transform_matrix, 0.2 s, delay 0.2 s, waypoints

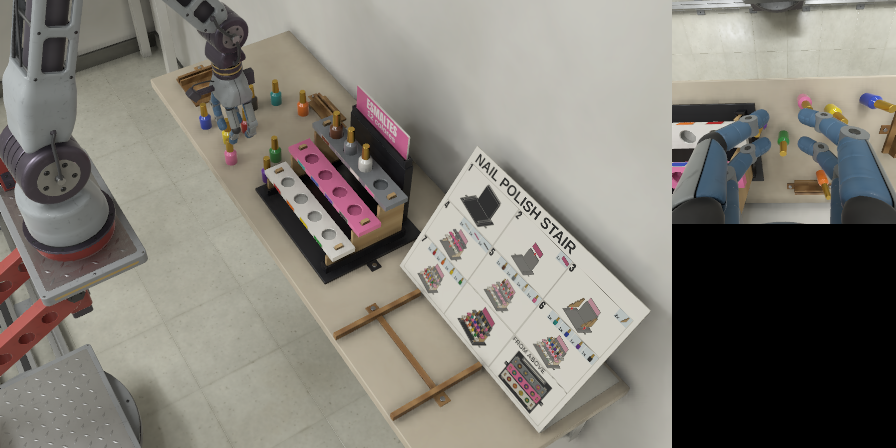R 643 30 134, 0 -1 -100, 2 100 -1, 31, tips 18 -24 147, 18 24 147, -18 24 146, -18 -24 146. Base. Camera 186 -1072 1215, 35 54 -77, 84 -54 1
matrix: -1.000 0.018 -0.002 0.643 0.018 1.000 -0.009 0.030 0.001 -0.009 -1.000 0.134; gripper: 0.031; thumb: 0.018 -0.024 0.147; index: 0.018 0.024 0.147; middle: -0.018 0.024 0.146; ring: -0.018 -0.024 0.146
base: 0.000 0.000 0.000

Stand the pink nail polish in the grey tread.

matrix: -1.000 0.018 0.002 0.619 0.018 1.000 -0.002 0.069 -0.002 -0.002 -1.000 0.096; index: 0.018 0.023 0.147; middle: -0.018 0.025 0.146
base: 0.000 0.001 0.000
